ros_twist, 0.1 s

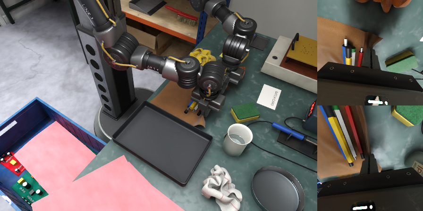R 500 -113 39, 3 8 -100, 100 -1 3, 2. L 502 32 40, 3 -9 -100, 100 -1 3, 2. Base. Camera 637 -634 741, -35 51 -79, 83 56 0

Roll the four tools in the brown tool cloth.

right_twist: {linear: {x: -0.038, y: 0.000, z: 0.038}, angular: {x: 0.00, y: -0.14, z: 0.00}}
right_gripper: {position: 0.003}
left_twist: {linear: {x: -0.036, y: -0.001, z: 0.041}, angular: {x: 0.00, y: -0.13, z: 0.00}}
left_gripper: {position: 0.003}
cmd_vel: {linear: {x: 0.000, y: 0.000}, angular: {z: 0.00}}
